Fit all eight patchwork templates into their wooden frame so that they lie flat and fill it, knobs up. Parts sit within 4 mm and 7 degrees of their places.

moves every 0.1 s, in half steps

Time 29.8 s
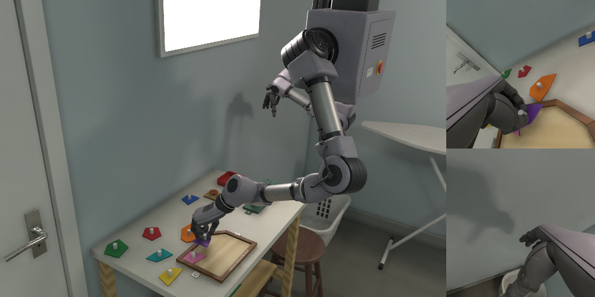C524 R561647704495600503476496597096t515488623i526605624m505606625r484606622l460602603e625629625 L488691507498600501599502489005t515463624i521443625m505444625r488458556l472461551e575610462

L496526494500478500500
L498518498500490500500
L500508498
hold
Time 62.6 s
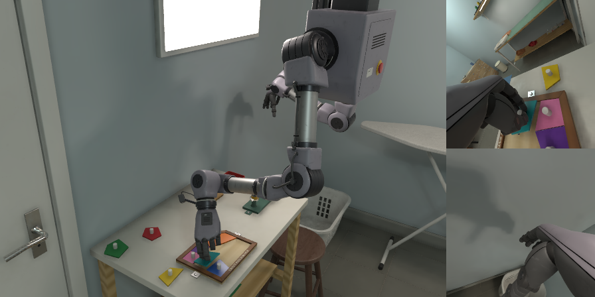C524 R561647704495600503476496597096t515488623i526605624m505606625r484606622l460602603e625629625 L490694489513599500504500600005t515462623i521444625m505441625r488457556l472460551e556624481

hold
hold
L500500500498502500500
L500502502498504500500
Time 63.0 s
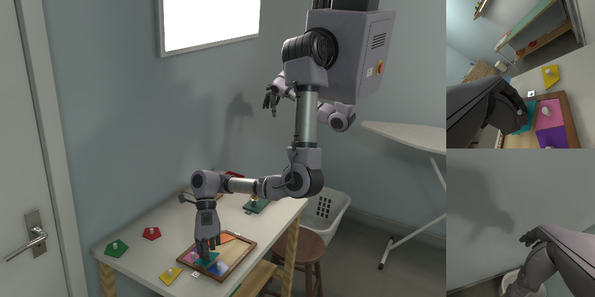C524 R561647704495600503476496597096t515488623i526605624m505606625r484606622l460602603e625629625 L490694489513599499505500600005t515462623i521444625m505441625r488457556l472460551e556624481

L500504502498504500500
L500506502
L500510500
L498510500
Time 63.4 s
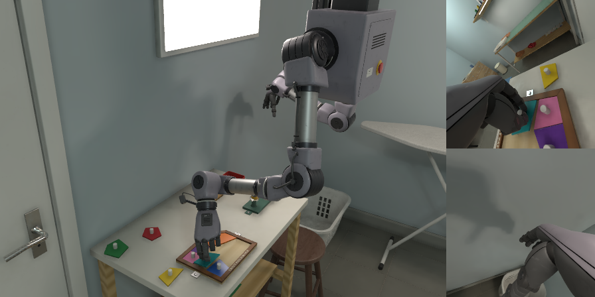C524 R561647704495600503476496597096t515488623i526605624m505606625r484606622l460602603e625629625 L490696489514599498507501600005t515462623i521444625m505442625r488457556l472460551e556625483

L494506500
L492502500
L496502498500500508500
L502504500500500514500
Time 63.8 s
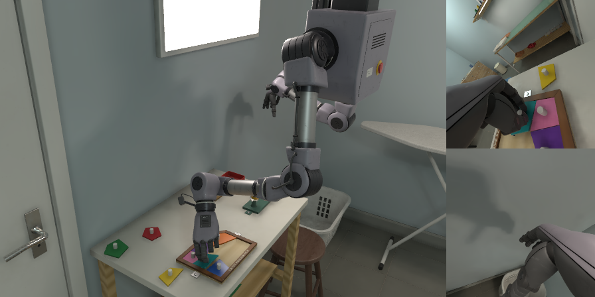C524 R561647704495600503476496597096t515488623i526605624m505606625r484606622l460602603e625629625 L488697489511599498507501600005t515463623i521444624m505442625r488457556l472460551e556625483

L506508500500500518500
L506506500498500518500t500495499i500501500m500503499
L504504500t500498500m500501500
L500502500500500504500t500501500i500499500m500499500
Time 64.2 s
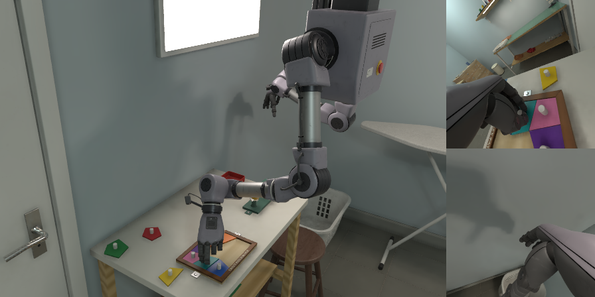C524 R561647704495600503476496597096t515488623i526605624m505606625r484606622l460602603e625629625 L489698489501600497506503600005t515463623i521443625m505441625r488457556l472460551e561625483

hold
Lt500501500i500499500
Lt500501500i500499500m500499500
Lt500503500i500496500m500497500
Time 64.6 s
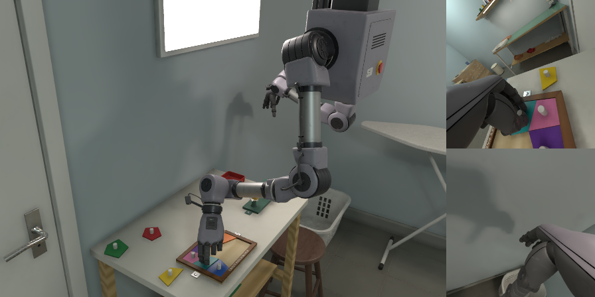C524 R561647704495600503476496597096t515488623i526605624m505606625r484606622l460602603e625629625 L489698489500600497506503600009t515465624i521442625m505440625r488457556l472460551e561625483

Lm500496500
Lm500497500r500500501
Lm500499500
hold
Lt500501500i500499500r500501501l500501502
Lt500502500i500498500r500502504l500501504
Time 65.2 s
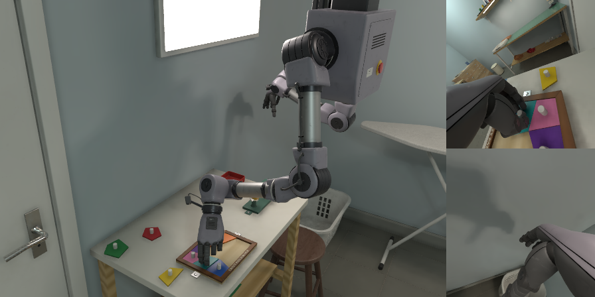C524 R561647704495600503476496597096t515488623i526605624m505606625r484606622l460602603e625629625 L489698489500600497506503600014t515467623i522439625m505436625r488458557l472460551e561625483

Lr500501505l500502505
Lt500502501r500501505l500501504
L500498500t500504501i500497501m500498500r500501504l500501503
L500492500t500504501i500496501m500497501r500501503l500501502
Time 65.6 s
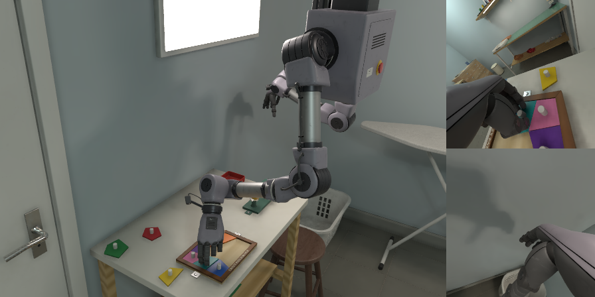C524 R561647704495600503476496597096t515488623i526605624m505606625r484606622l460602603e625629625 L489698489500600497506503600018t515469624i522437625m505436625r489459562l473462557e561625483

L500484500t500504500m500497500r500500503l500501502
L496470498500502500500t500502500r500500502l500500502
L490460494500506500500m500499500
L470466483502510498500r500500501
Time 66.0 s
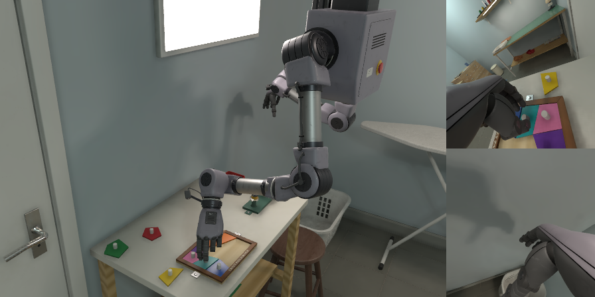C524 R561647704495600503476496597096t515488623i526605624m505606625r484606622l460602603e625629625 L488692489499600497508503600025t515473624i522433626m505433625r489460565l473462559e561623480

L448480473502514498500
L429490465502518500500
L421498461502518500500
L423506459502518500500
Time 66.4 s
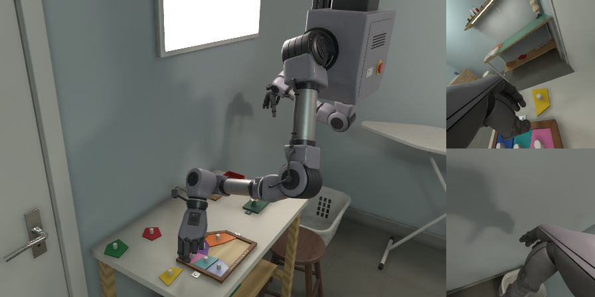C524 R561647704495600503476496597096t515488623i526605624m505606625r484606622l460602603e625629626 L474690481500600499521501598025t515473624i522433626m505433625r489460566l473462559e550619472

L435512465502518500500
L456514477502514500500
L478510488500508500500
L492506496500504500500
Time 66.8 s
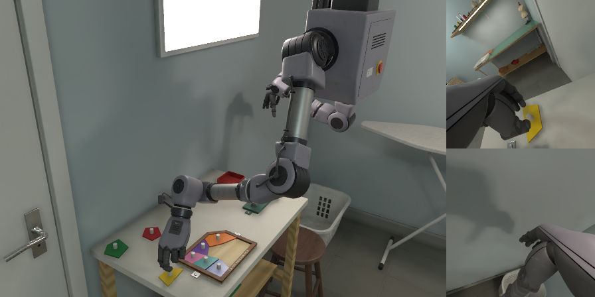C524 R561647704495600503476496597096t515488623i526605624m505606625r484606622l460602603e625629625 L464692476501600500530500595025t515473624i522433626m505433625r489460566l473462559e543617470

hold
hold
hold
L502512500500500502500
L502524500t500499500i500502500m500502500
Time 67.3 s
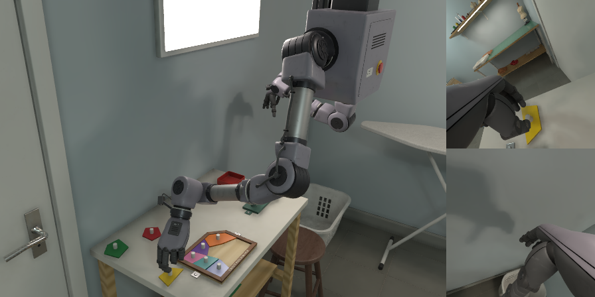C524 R561647704495600503476496597096t515488623i526605624m505606625r484606622l460602603e625629625 L463693476500600500531500595025t515473624i522433626m505433625r489460566l473462559e543617470

L502530500t500497499i500503499m500502499
L500528500t501492499i500505499m500504499r500500498l500500498
L500520500t500498500i500502500m500503500r500501500l500500501
L500512500m500501500r500500501l500500501
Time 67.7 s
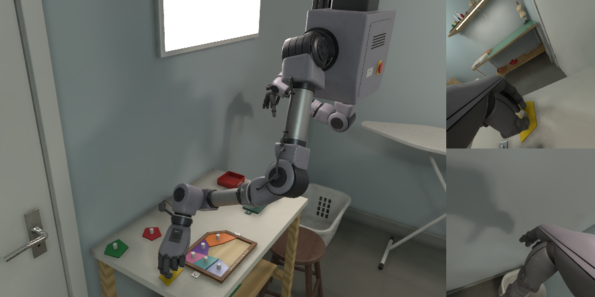C524 R561647704495600503476496597096t515488623i526605624m505606625r484606622l460602603e625629625 L463699476500600500531500595016t515468624i522437625m505436625r489460565l473462558e543620474

L500506500t500497499i500502499m500502499r500500499l500500499
L500502500t500502500i500499500m500499500r500500501l500501500
Lt500498500i500502500m500501500r500500499l500500499
Lt500502501i500499501m500499501r500500501l500500501
Lt500497501i500503501m500503501
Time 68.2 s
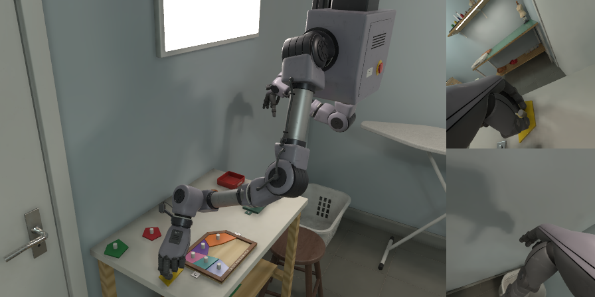C524 R561647704495600503476496597096t515488623i526605624m505606625r484606622l460602603e625629625 L463700476500600500531500595016t515468624i522438625m505437625r489460565l473462559e543620475

Li500505500m500504500
Lt500496500i499506500m500505500
Lt500495500i499507500m500505500
Lt500495500i500504500m500505500
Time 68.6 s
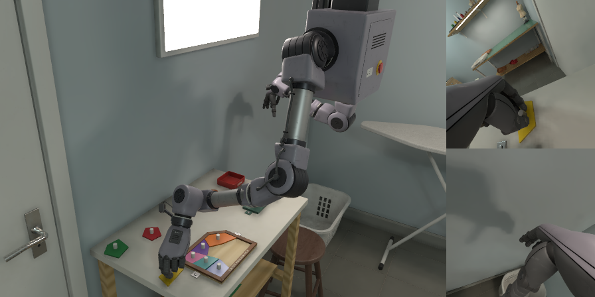C524 R561647704495600503476496597096t515488623i526605624m505606625r484606622l460602603e625629625 L463700476500600500531500595008t515465625i521443626m505442625r489460566l473462559e543620475

Lt499500500i500500499m500505500
Lt500497499i500504499m500501500
Lt501492497i499507498m500502498r500500499l500500499
Lt501487496i499509498m500504497r500500497l500500497
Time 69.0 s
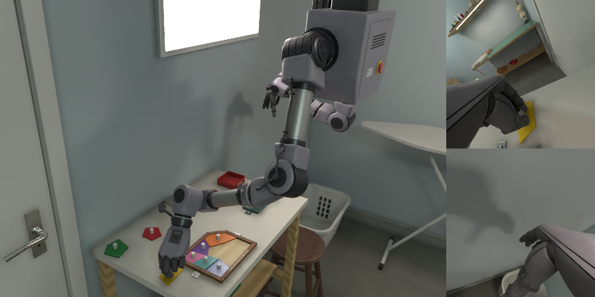C524 R561647704495600503476496597096t515488623i526605624m505606625r484606622l460602603e625629625 L463700476500600500531500595006t515465625i521444626m505444626r489460566l473462559e543620475

Lt501490497i499506498m500503498
Lr500500497
Lt501490497r500500497l500500498
L500494500l500500498
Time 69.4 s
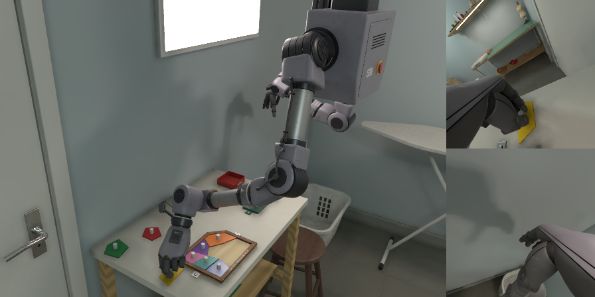C524 R561647704495600503476496597096t515488623i526605624m505606625r484606622l460602603e625629625 L463700476500600500531500595005t515465625i521445626m505444625r489460562l473462556e543620475

L500484500i499506498r500500497l500500498
L500468500t502489497m500504498r500499497l500499498
L500458500l500499498
L500464500i499507498r500499497l500499498
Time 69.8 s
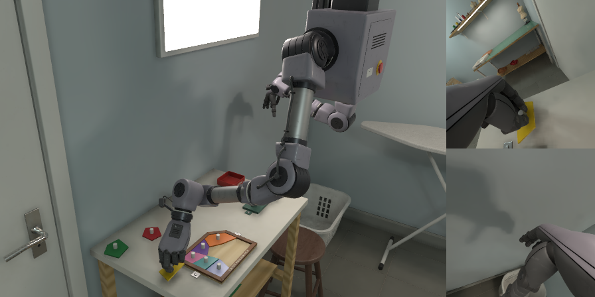C524 R561647704495600503476496597096t515488623i526605624m505606625r484606622l460602603e625629625 L464694476500600500531500595005t515464624i521445626m505444625r488459558l473462554e544618471

L500474500r500499498l500499498
L498484500i499508497
Lr500499499
L500500500t501488496r500499499l500499499
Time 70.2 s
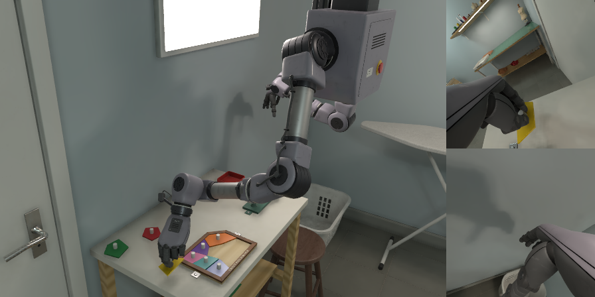C524 R561647704495600503476496597096t515488623i526605624m505606625r484606622l460602603e625629626 L463690476500600500531500595005t515464625i521445626m505444625r488458556l472461552e543616468

hold
L502500502
L508500504500502500500t502488496m500505498
L520500508
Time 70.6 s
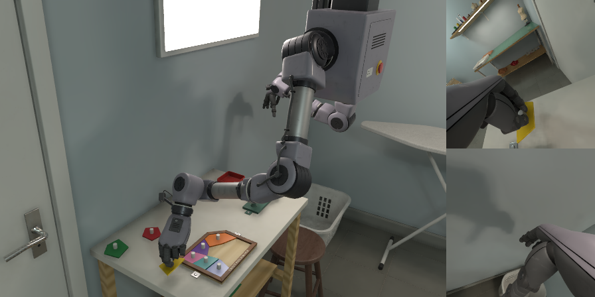C524 R561647704495600503476496597096t515488623i526605624m505606625r484606622l460602603e625629625 L464690476500600500532500595005t515464624i521445626m505444625r488457556l472460551e544616468

L546500519500502502500
L570500529500502502500
L587502537500504502500
L593502540
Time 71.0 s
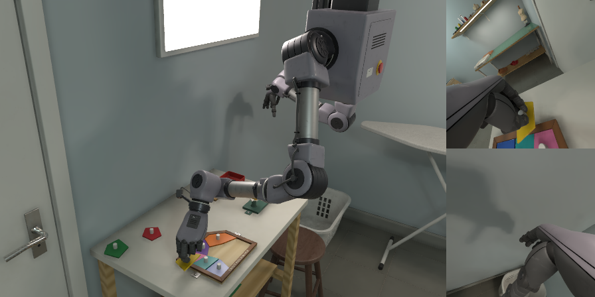C524 R561647704495600503476496597096t515488623i526605624m505606625r484606622l460602603e625629625 L478690482498600500534501594005t515464624i521445626m505444625r488457556l472460551e557617469

L593502540498502500500
L593500542498504500500
L591502542500504502500
L585506535
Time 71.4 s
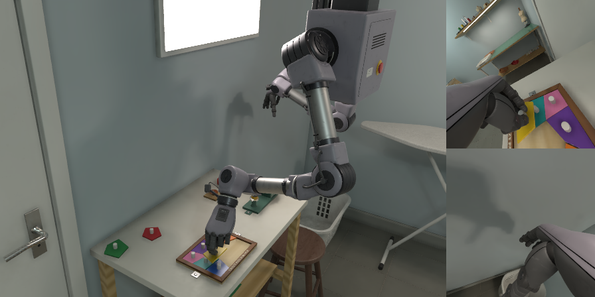C524 R561647704495600503476496597096t515488623i526605624m505606625r484606622l460602603e625629625 L498690491497600499536502593005t515464624i521445626m505444625r488457556l472460551e577619477

L568518529500502502500
L544526519500504502500
L520524508
L506518502
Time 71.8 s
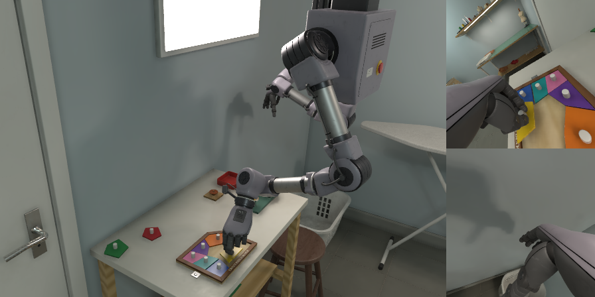C524 R561647704495600503476496597096t515488623i526605624m505606625r484606622l460602603e625629625 L509694495496600499538503593005t515464624i521445626m505444625r488457556l472460551e588618484

hold
hold
hold
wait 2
L500500498
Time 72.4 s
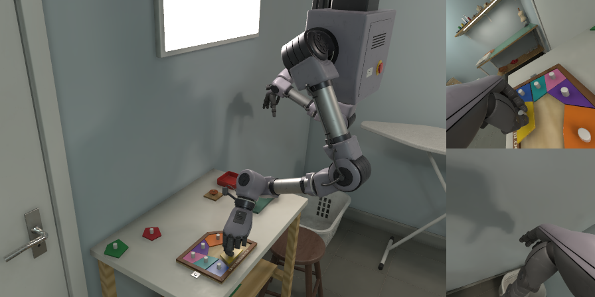C524 R561647704495600503476496597096t515488623i526605624m505606625r484606622l460602603e625629625 L509695495496600499538503593005t515464624i521445626m505444625r488457556l472460551e588618484

hold
hold
hold
L500502500500496500500
L500504500500492500500
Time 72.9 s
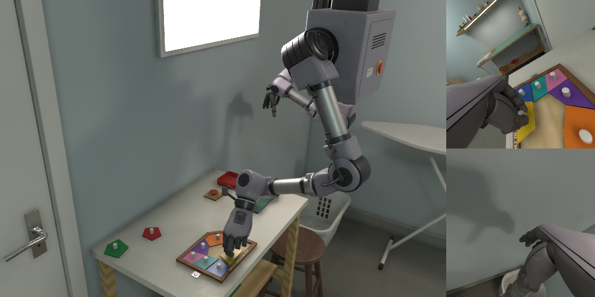C524 R561647704495600503476496597096t515488623i526605624m505606625r484606622l460602603e625629625 L509696495496600499536503593005t515464624i521445626m505444625r488457556l472460551e588618484

L498506502
L500506502
L500508500
L500510498
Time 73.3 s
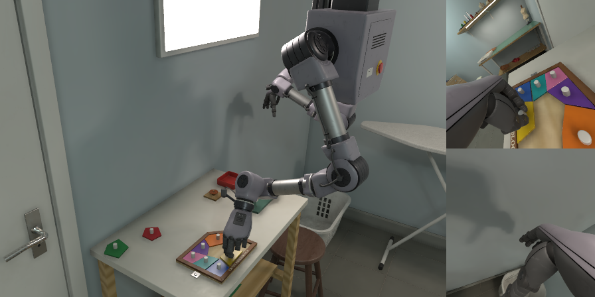C524 R561647704495600503476496597096t515488623i526605624m505606625r484606622l460602603e625629625 L509697495496600499534503594005t515464624i521445626m505444625r488457556l472460551e587619485

L500508496
L502504494t503487496
L502502494
L500500496t502491497i500506498m500504498
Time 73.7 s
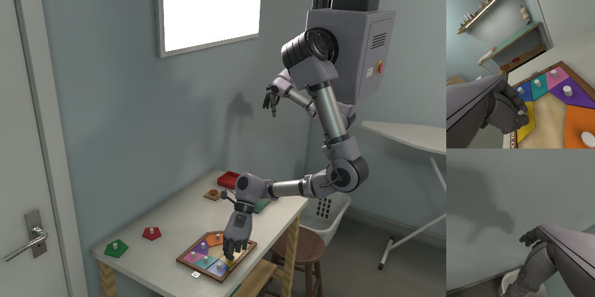C524 R561647704495600503476496597096t515488623i526605624m505606625r484606622l460602603e625629625 L509698494496600499534503594005t515464624i521445626m505444625r488457556l472460551e587619484

L500500498t500497499i500502499m500501499
Lt499500500i500499500m500499500
Lt500501500
Li500499500m500499500
Lt500501500i500499500m500499500
Lt500503500i500497500m500497500
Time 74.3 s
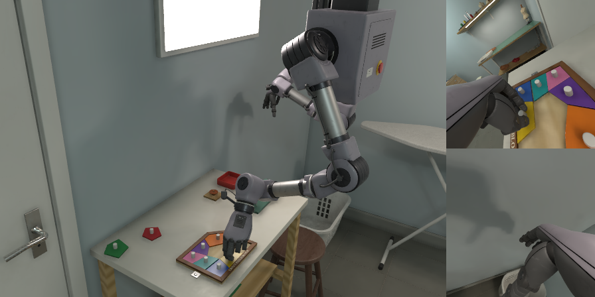C524 R561647704495600503476496597096t515488623i526605624m505606625r484606622l460602603e625629625 L509698494496600499534503594009t515466625i521443626m505442625r488457556l472460551e587619484

Lt500507500i501492500m500493500r500501503l500501502
Lt500508499i501492499m500494500r500501505l500501504
Li500495499r500501505l500501505
Lt500501500m500499500r500501506l500501505
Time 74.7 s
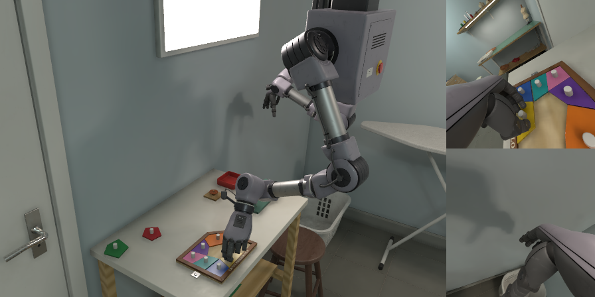C524 R561647704495600503476496597096t515488623i526605624m505606625r484606622l460602603e625629625 L509698494496600499534503594023t515473624i522435625m505436625r488458560l473461554e587619484

Lt500498500r500501505l500501504
Lr500501504l500501503
Lt500498500l500501502
hold
Lr500500501
hold
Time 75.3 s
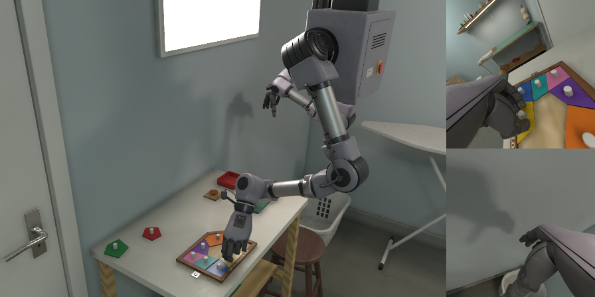C524 R561647704495600503476496597096t515488623i526605624m505606625r484606622l460602603e625629625 L509698494496600499534503594021t515471624i522435625m505436625r489460566l473463559e587619484

Lt500502500i500498500m500498500
L500490500
L498480500m500498500
L492466500500504500500
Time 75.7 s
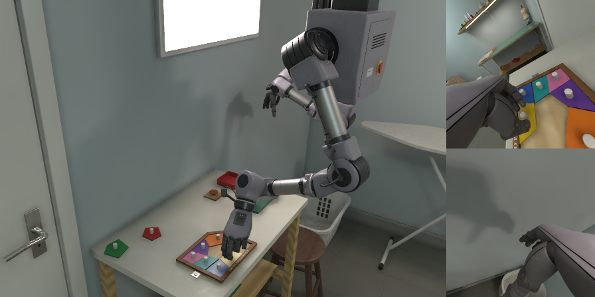C524 R561647704495600503476496597096t515488623i526605624m505606625r484606622l460602603e625629625 L509695494496600499535503594025t515473624i522433625m505434625r489460566l473463559e587619484

L478458502500510500500
L450468505500516500500
L422486509500520500500
L404496512500520498500
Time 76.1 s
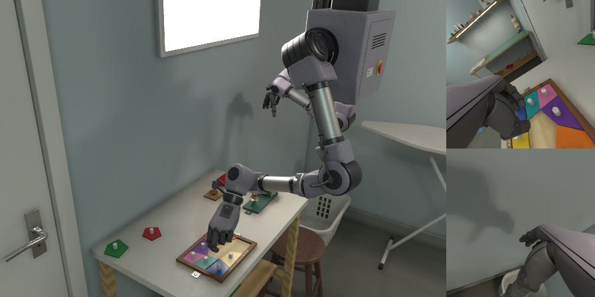C524 R561647704495600503476496597096t515488623i526605624m505606625r484606622l460602603e625629625 L496690496496600499546502589025t515473624i522433625m505433625r489460566l473463559e580619480

L398498512500520498500
L396500512500522500500
L398500512500522500500
L396500512500522498500
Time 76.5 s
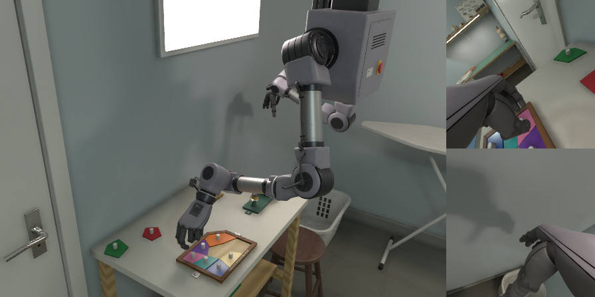C524 R561647704495600503476496597096t515488623i526605624m505606625r484606622l460602603e625629625 L473690498498600500560501580025t515473624i522433625m505433625r489460566l473463559e562623479

L394498512500522498500
L398498512500522500500
L396500512500522500500
L394500512500522500500
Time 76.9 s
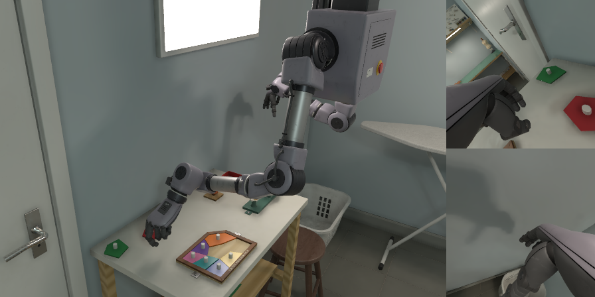C524 R561647704495600503476496597096t515488623i526605624m505606625r484606622l460602603e625629625 L450690501499600500573501569025t515473624i522433625m505433625r489460566l473463559e544624483

L398498514500522500500
L396498514500522500500
L398500512500522500500
L402506512500522500500
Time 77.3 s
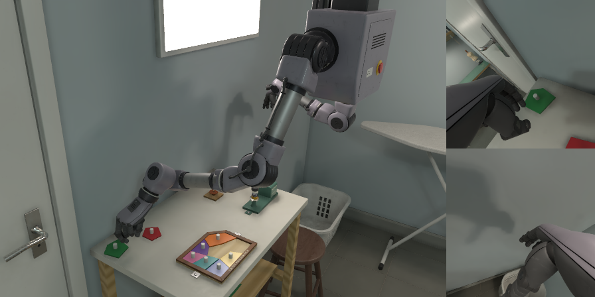C524 R561647704495600503476496597096t515488623i526605624m505606625r484606622l460602603e625629625 L427690504500600500583500555025t515473624i522433625m505433625r489460566l473463559e526623492

L414512511500520500500
L438514509500518500500
L468512505500512502500
L490510502500506502500
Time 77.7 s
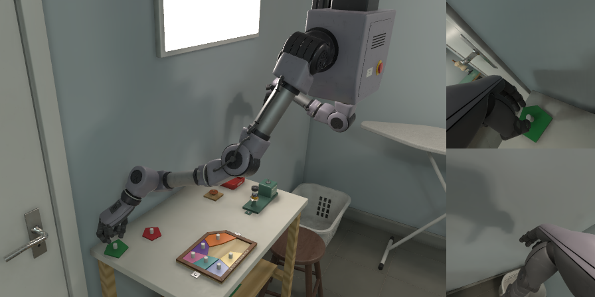C524 R561647704495600503476496597096t515488623i526605624m505606625r484606622l460602603e625629625 L415692505500600500589500546025t515473624i522433625m505433625r489460566l473463559e514619501

hold
hold
hold
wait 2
L500512500
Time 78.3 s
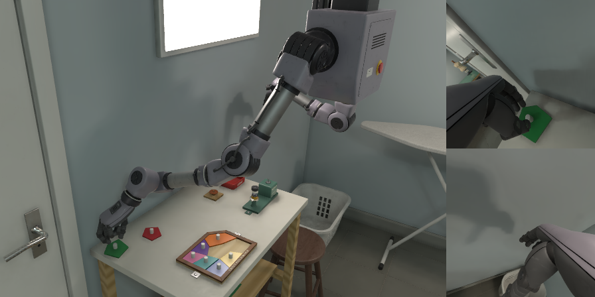C524 R561647704495600503476496597096t515488623i526605624m505606625r484606622l460602603e625629625 L415692505500600500589500545025t515473624i522433625m505433625r489460566l473463559e514620501

L502524500498500498500t500498500i500501500m500502500
L502528502t500497500m500501500
L500526502t501493499i500503500m500503499r500500498l500500498
L500520500t500498500i500502500m500502500r500501500l500500501
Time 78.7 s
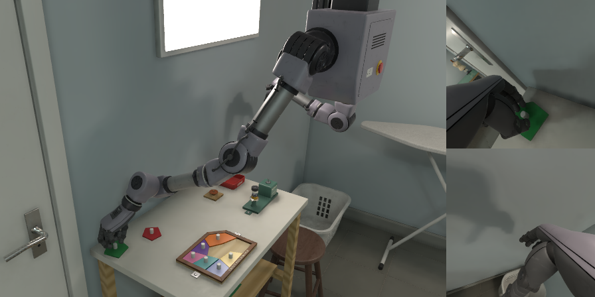C524 R561647704495600503476496597096t515488623i526605624m505606625r484606622l460602603e625629625 L415698506501600500589500545020t515470624i522434625m505435625r489460566l473463559e512619505

L500512500t500499500i500501500m500501500l500500501
L500506500t500496499i500502499m500503499r500500499l500499500
L500502500t500501500i500499500m500499500r500499500l500499500
Lt500497500i500502500m500502500l500500499
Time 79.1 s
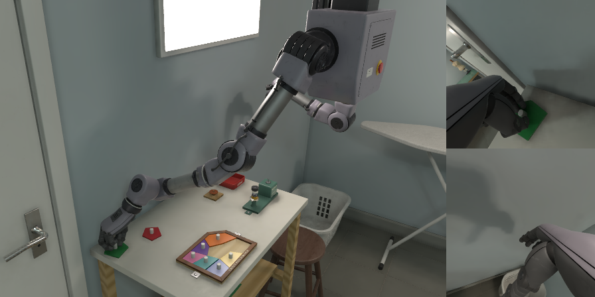C524 R561647704495600503476496597096t515488623i526605624m505606625r484606622l460602603e625629625 L415700506501600500589500545016t515468624i522436625m505437625r489460565l473462559e512619506

Lt500502501i500499501m500500501r500500501l500501501
Lt500498501i500503501m500504501
Lt500497500i500504500m500504500
Lt500496500i499506500m500505500
Lt500495500i499507500m500506500
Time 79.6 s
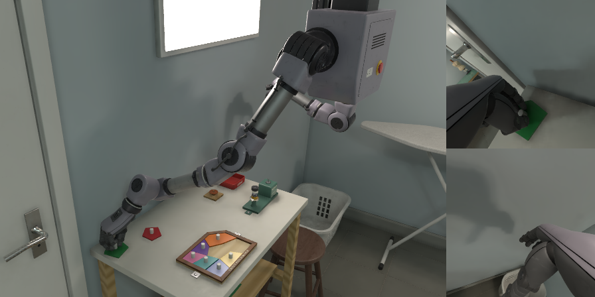C524 R561647704495600503476496597096t515488623i526605624m505606625r484606622l460602603e625629625 L415700506501600500589500545009t515465624i522440625m505441625r489460566l473463560e512619506

hold
Lt500499499i500502499m500501499
Lt500495498i500503498m500502498l500500499
Lt501490496i500504497m500504497r500500497l500500498
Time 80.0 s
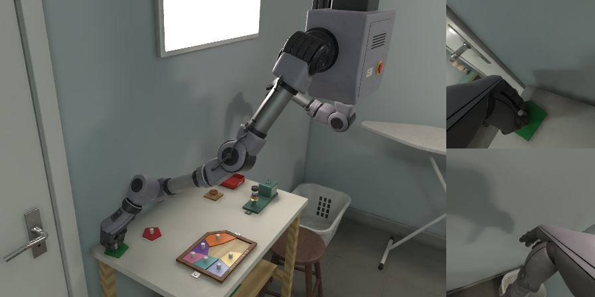C524 R561647704495600503476496597096t515488623i526605624m505606625r484606622l460602603e625629625 L415700506501600500589500545007t515465624i521443625m505443625r489460566l473463559e512619506

Lt501488496i500506498m500505498l500500497
Lr500500497
Lr500500497l500500497
L500498500
